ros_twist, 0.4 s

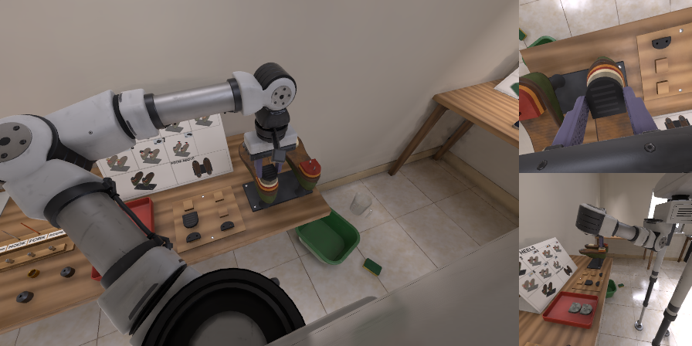R 562 -173 206, 0 1 -100, 0 100 1, 44. Base. Camera 242 -27 608, 60 -23 -76, -35 -94 0

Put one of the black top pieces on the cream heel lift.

twist: {linear: {x: 0.000, y: 0.001, z: -0.005}, angular: {x: 0.00, y: 0.00, z: 0.00}}
gripper: {position: 0.033}
cmd_vel: {linear: {x: 0.000, y: 0.000}, angular: {z: 0.000}}
